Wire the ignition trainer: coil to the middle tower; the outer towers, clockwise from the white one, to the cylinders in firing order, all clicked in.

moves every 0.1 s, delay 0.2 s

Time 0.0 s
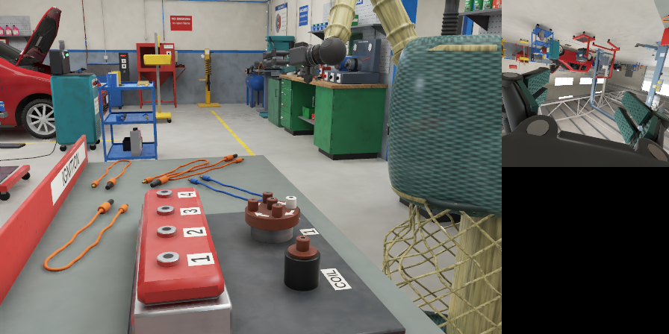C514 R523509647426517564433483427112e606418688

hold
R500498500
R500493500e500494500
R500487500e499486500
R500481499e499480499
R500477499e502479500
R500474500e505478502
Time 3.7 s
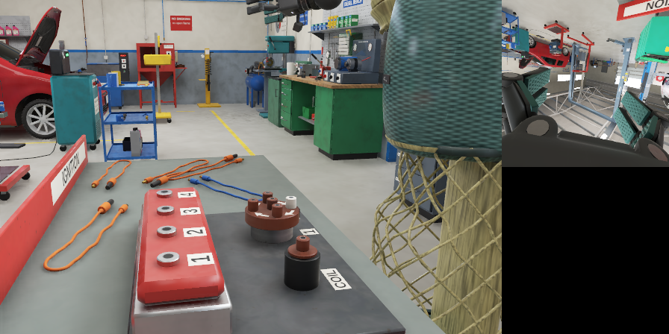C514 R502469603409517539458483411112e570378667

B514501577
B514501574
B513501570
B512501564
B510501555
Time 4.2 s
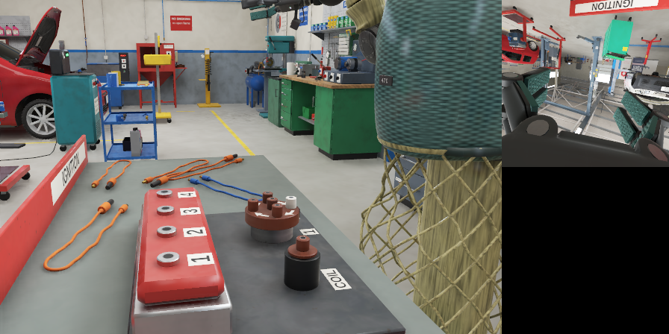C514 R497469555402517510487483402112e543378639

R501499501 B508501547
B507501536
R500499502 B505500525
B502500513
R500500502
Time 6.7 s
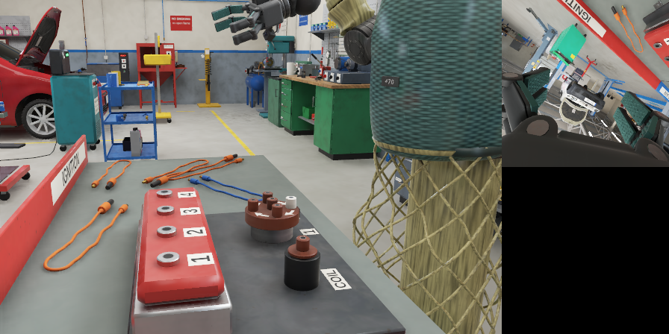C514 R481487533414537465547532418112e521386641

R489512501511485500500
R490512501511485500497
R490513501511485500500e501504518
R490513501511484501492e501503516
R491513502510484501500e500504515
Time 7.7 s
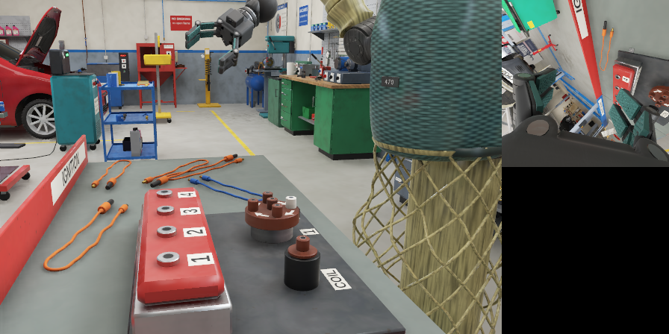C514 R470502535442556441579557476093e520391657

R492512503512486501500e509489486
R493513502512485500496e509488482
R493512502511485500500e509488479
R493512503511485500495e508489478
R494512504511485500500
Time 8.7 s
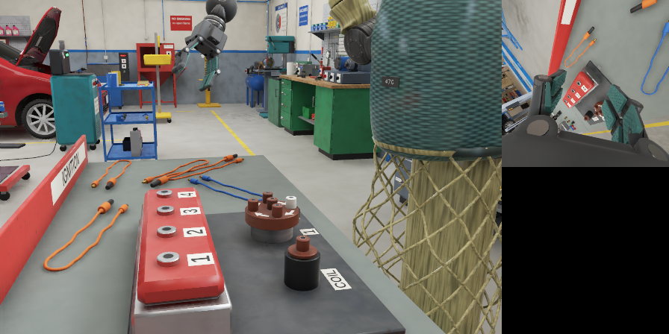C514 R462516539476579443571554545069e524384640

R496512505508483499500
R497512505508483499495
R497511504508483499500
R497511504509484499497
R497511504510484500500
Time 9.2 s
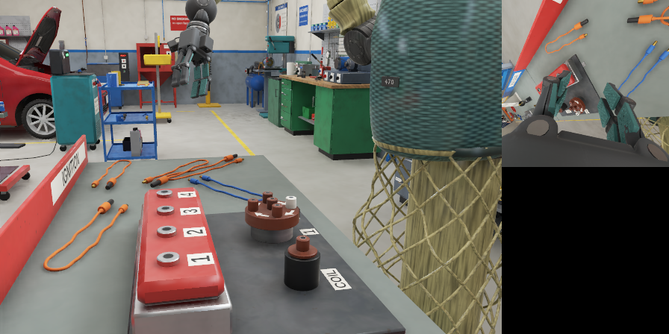C514 R460522541494586450555545570060e519387634

R498511504510485501496
R498510504511485501500
R499509504511485502497
R499509503511485502500
R499509504511485502496
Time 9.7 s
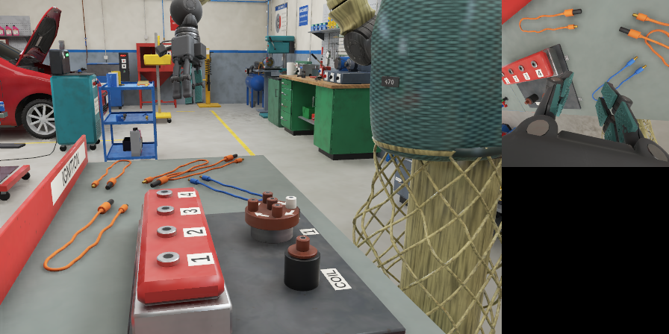C514 R459528544505595470528528592049e517387620

R500509504512485502500
R500508504512485503497
R501509504512485502500
R501509504511486502497e502504473
R500509504511485502500
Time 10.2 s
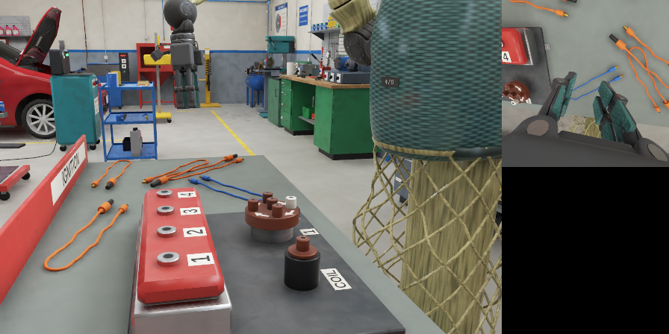C514 R459533546508599491502509600041e519388603

R500509505511485502500
R501509504511485502500
R501508504512485501496
R501507504512485501500
R501508505511485501500
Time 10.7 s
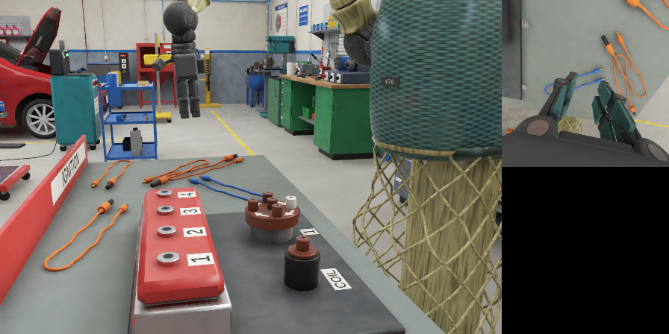C514 R459538549504599516472486595034e521391588

R501508505511485501500
R501508505511485500500
R501508504512485500500
R501508504512485500500
R502508504511484500500
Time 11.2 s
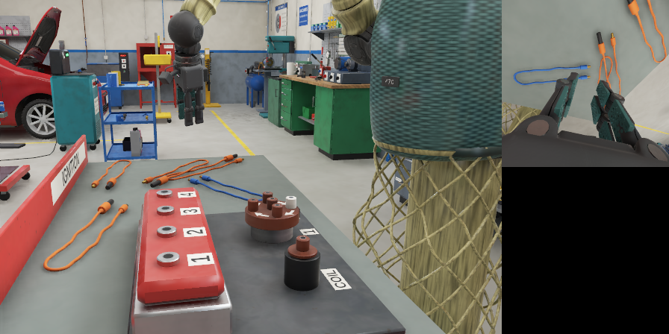C514 R459542551497594534449469580034e524395573

R502508504511485499500
R502508504511485499500e506510477
R501508504511485499500e507510477
R501508504512485499500e508511476
R501508504512485498500e508512476
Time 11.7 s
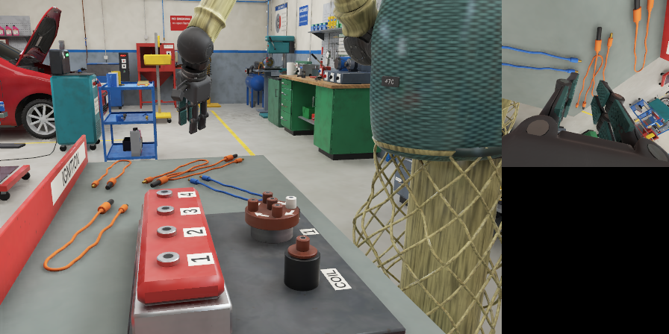C514 R460547554486585550428456555034e528400560

R501508504512485498500e505512481
R501507504511485498500e498510490
R502508504511486497500e493510495
R501508504512486497500e490510497
R500508504512486498500e490511497
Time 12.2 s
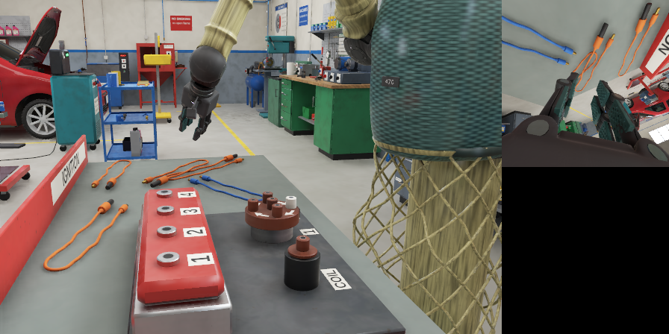C514 R461551556474574562415452522034e528406552

R501509503512485497500e488511499
R501508503512486497500e493512494
R501508504512486497500e493512494
R501508504512486496500e491512496
R501508503512486496500e493512494
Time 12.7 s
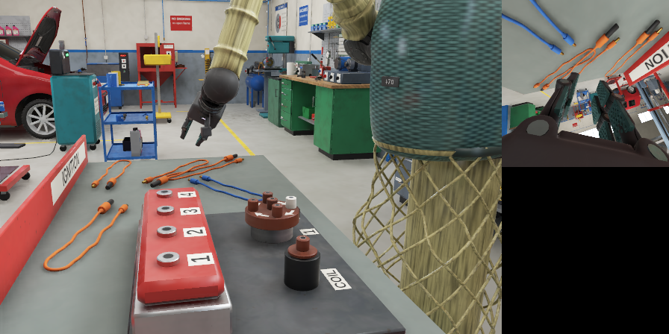C514 R461556558460561569411456488034e523412550

R501509503512486496500e489514497
R501509503513487496500e490514497
R501510503513487496500e491515495
R501510503513487496500e487516498
R502510503513487496500e490516495
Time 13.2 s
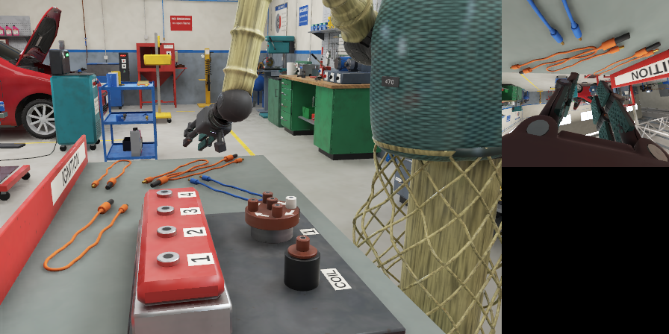C514 R461561560447549570415470456034e518419548

R501511504512488496500e498516488
R501507502508493498500
R501502500
hold
hold
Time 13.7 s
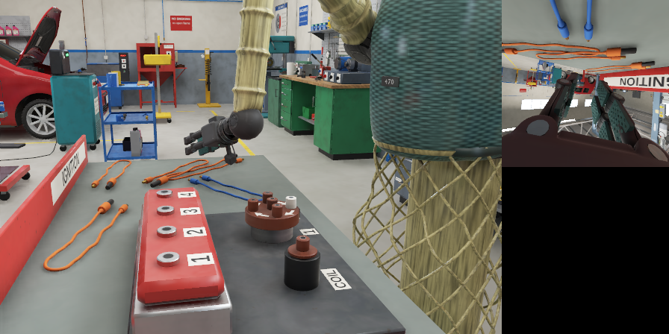C514 R462565561438540568422483439034e516426544

R500506502505496498500e491508503
R501513502510491496500e483517504
R501518503511491496500e487522497
R501519504509494497500e494523489
R501518502506496499500e497521488
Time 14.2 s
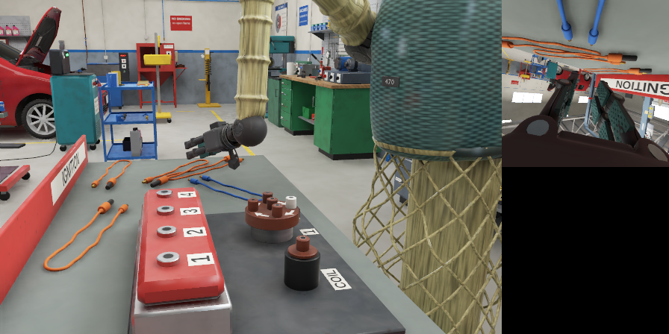C514 R462571562433535566429496430034e511432545

R501516500504498499500
R501510500
hold
hold
hold
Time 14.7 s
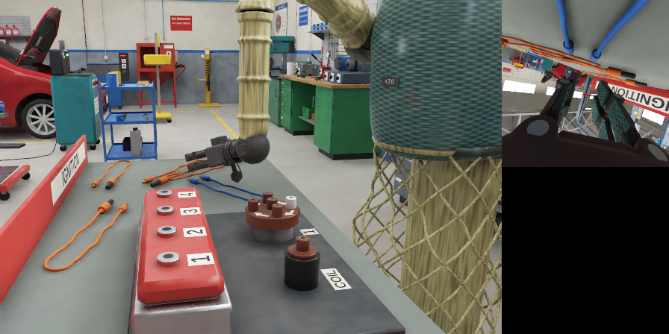C514 R462576563432532566430500428034e510439541

R500500500
hold
hold
hold
hold
hold
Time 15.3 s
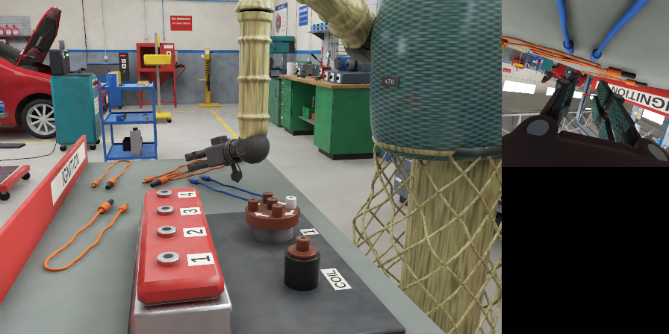C514 R462576563432533566430500428034e510439541

R500509501500500501493
R499518501e486520503
R499524501e476525512
R498523502e481525508
R499519502e491520500
R500511500501499501500e497513497
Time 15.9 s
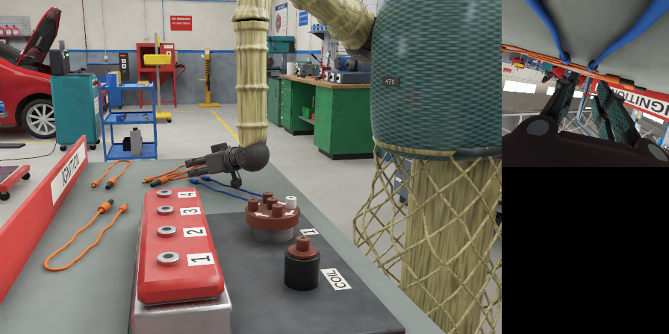C514 R462584563432532566430500429027e503449543

R501505499e499507498
R501504500500500500473e500502499
R501504500499500499500
hold
hold
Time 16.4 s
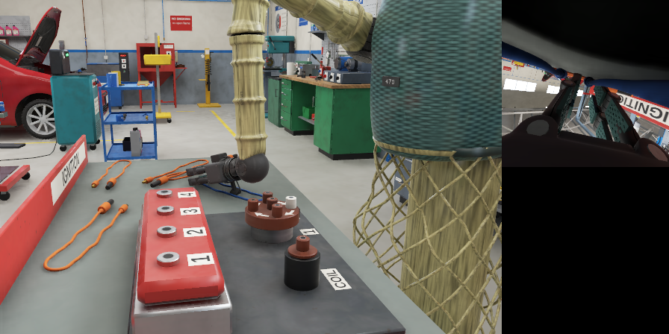C514 R461588564432530567430500428015e502452542

hold
hold
R500493499
R501481497
R503467491498500498500e507464511
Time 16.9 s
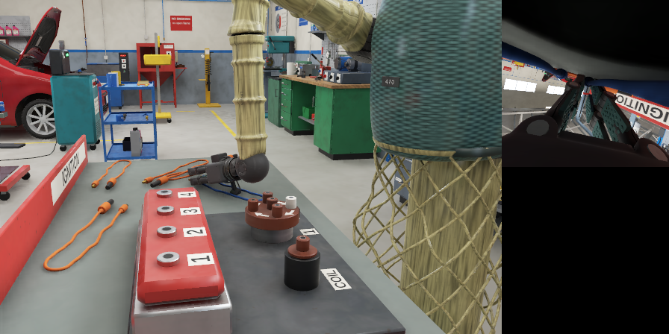C514 R461587564431531566431500428015e503451542

R506459483496500496500e509457516
R507457475494499493500e510449523
R508460470491499490500e508449531
R509463466489499487500e504451538
R509465463488498486500e501458542
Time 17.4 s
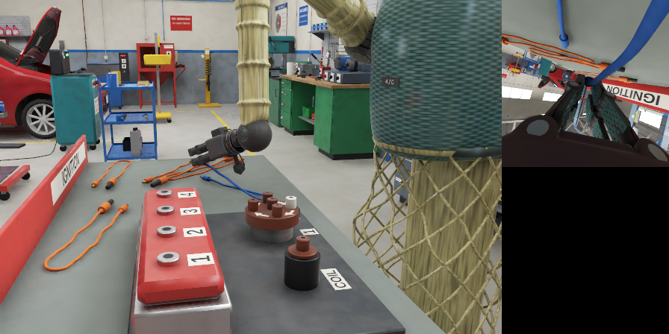C514 R464567553434544561432500427015e508427553

R509467461487498485500e498465543
R510470461487498485500e495474542
R510473460487498485500e493481539
R510475460488498485500e490489536
R511477459488498485500e488495533
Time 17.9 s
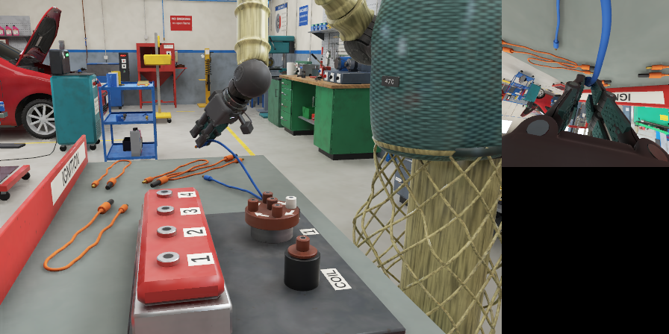C514 R470548530449575543435500424015e507410574

R513480459488499485500e486501529
R515483459488499484500e484506525
R516485459488498484500e482510522
R518488459487498484500e482514518
R519492461488498484500e481517514
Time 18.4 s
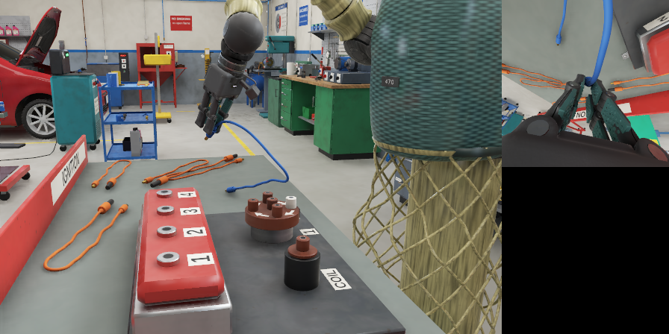C514 R476538510469592525437500422015e500410588

R521495461488498484500e480521510
R523499461488498484500e480525507
R525503462488498484500e480528504
R526506464488498484500e480531502
R527509465488498484500e479535500
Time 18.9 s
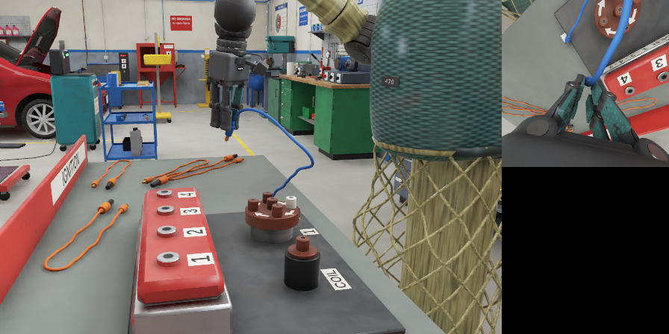C514 R489536487498600501441500419015e491421592

R527512465489498484500e479539497
R527516466490499485500
R526520468492499487500
R521523475495499492500
R515524483497500496500
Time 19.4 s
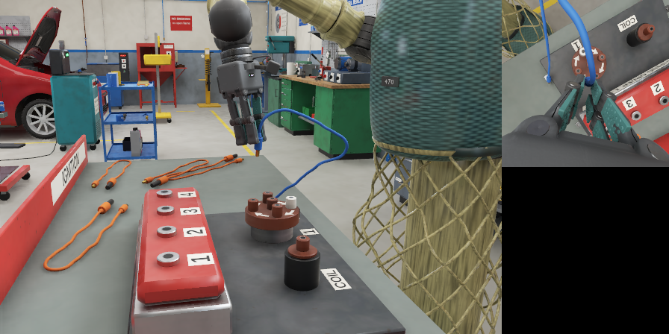C514 R501542470522596485443500418015e482439588

R508521491498500498500
R503516497
R501509500
hold
hold
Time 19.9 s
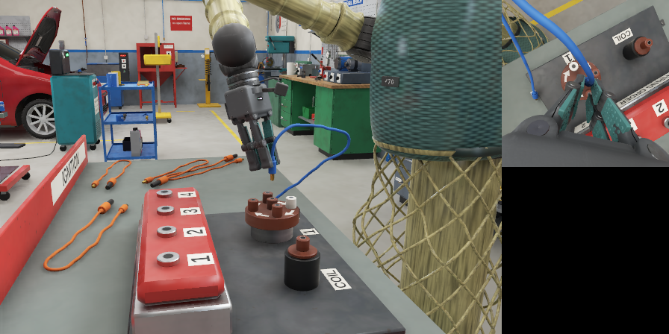C514 R505552465525595482444500417015e481446583

hold
hold
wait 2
R501506502e497507501
R501512504
R500516504501500500500
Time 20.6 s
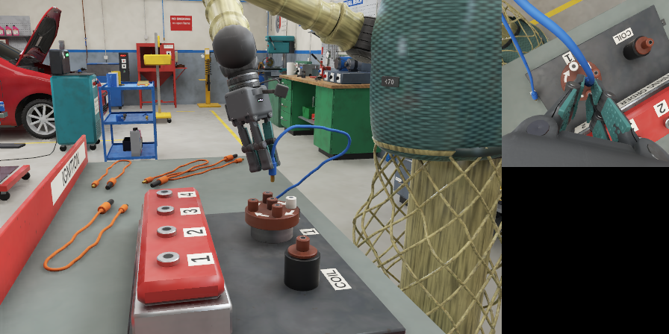C514 R505552466525595482444500417015e481447583

R500515504
R501513502
R501510501
R500507500
R500506500
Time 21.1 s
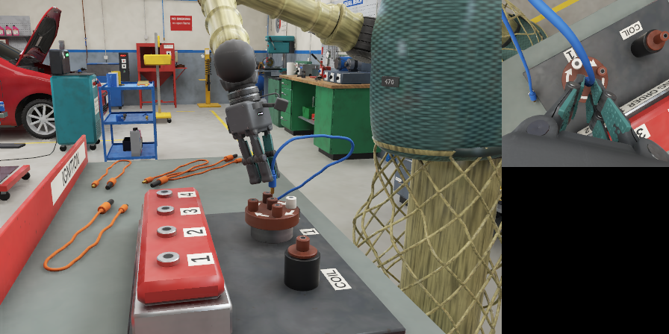C514 R505560467525595483444500417015e480450582

R500505500
R501505500
R500504501
hold
hold
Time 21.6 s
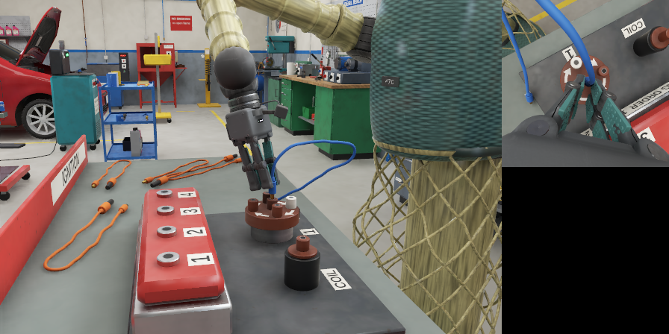C514 R505562467525595483443500418015e480451582

hold
R501506500
R501510500
R500513500
R500514500
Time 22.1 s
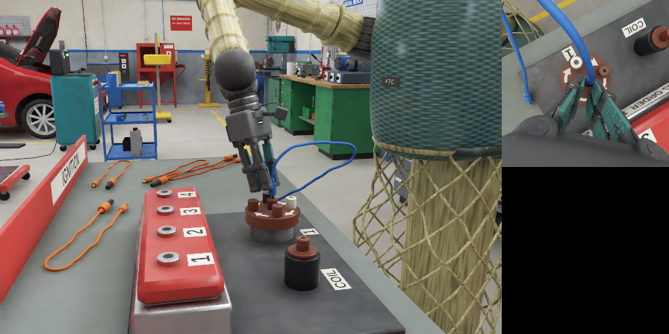C514 R505564467525595483444500417015e479452581

R500514500
hold
hold
hold
R500504500
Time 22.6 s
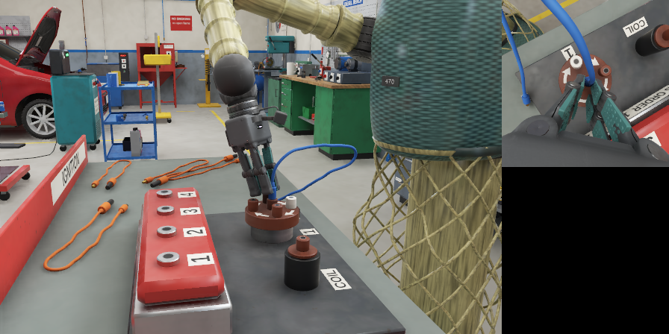C514 R505565467526595482444500417015e479454582

R500499500
Re502497498
R500498500
hold
hold
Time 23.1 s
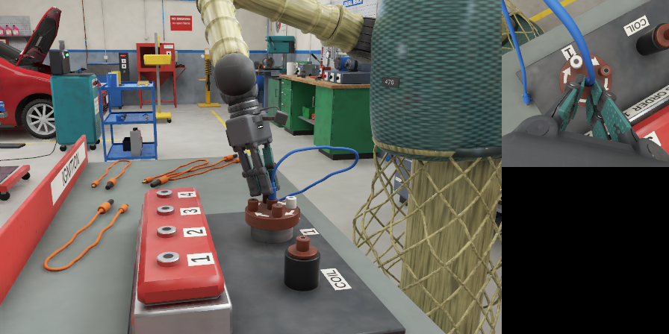C514 R505565467525595483444500417015e480453581

R500499500500500500510
R500500500
hold
hold
hold
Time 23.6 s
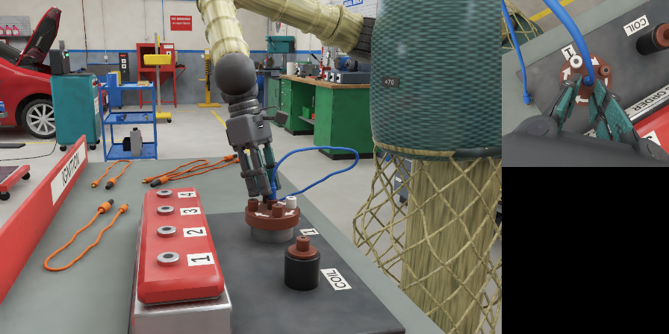C514 R505565467525595483443500417025e480453581

hold
R499491501
R497482502
R496475504e500488511
R496473508501501501503e500486513
R494468516503501504500
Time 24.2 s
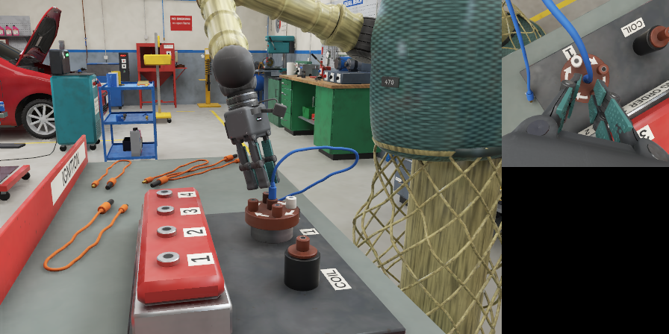C514 R504558468525595483443500418025e480449584

R493466526505501508504
R495476537508501512500
R497493546510501514500e519458508
R497509547511501515500e520465500
R496520545511501515500e522470489
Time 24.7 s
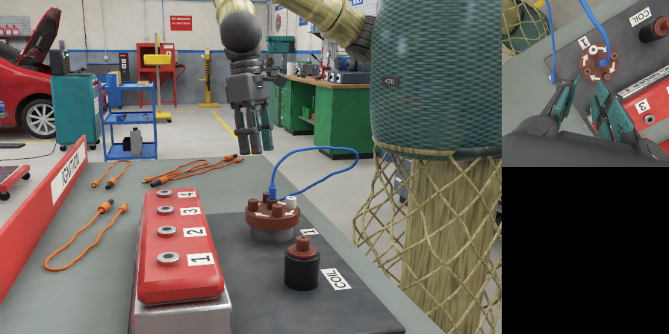C514 R502546484509599493442499419032e486429591

R498529541512501515500e524476477
R500533536512501515503e524483466
R502535529511501515500e524491458
R503536521509501513500e523499454
R505533512507501509500e518507458
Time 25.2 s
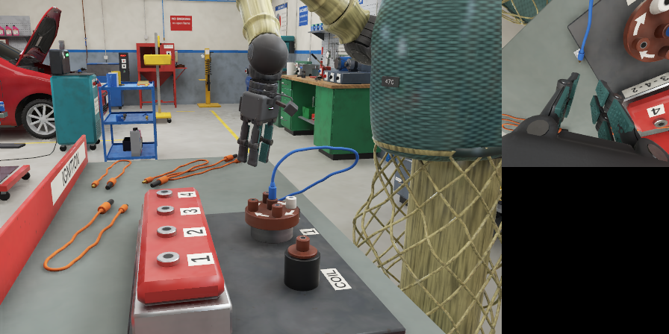C514 R502561505482598513440500420035e498418579

R506528506505501506500e511511467
R505521501
R504515499
R502507499
hold
